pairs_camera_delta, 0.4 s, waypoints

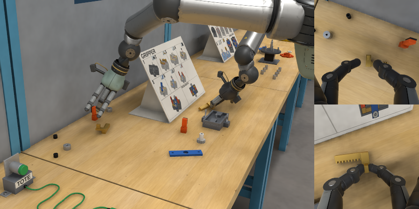R 252 -1 1621, -46 51 73, 72 -27 64, 2, tips 0 -11 145, 23 100 131, 0 9 146, -23 101 131. L -204 5 1335, -47 82 32, 15 -28 95, 22, tips 0 21 145, 23 -103 129, 0 -19 147, -23 -103 129. Base. Camera 619, 4 -93 -37

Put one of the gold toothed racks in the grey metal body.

R: position x=+1 y=-18 z=-12 rotation rx=-0.4 ry=-0.1 rz=-1.3 grip=-2 thumb thumb_x=+0 thumb_y=+22 thumb_z=-13 index index_x=+0 index_y=-11 index_z=+8 middle middle_x=+0 middle_y=-33 middle_z=-21 ring ring_x=+0 ring_y=-10 ring_z=+8 | L: grip=-1 thumb thumb_x=+0 thumb_y=+0 thumb_z=+0 index index_x=+0 index_y=+0 index_z=+1 middle middle_x=+0 middle_y=+0 middle_z=-1 ring ring_x=+0 ring_y=+0 ring_z=+0
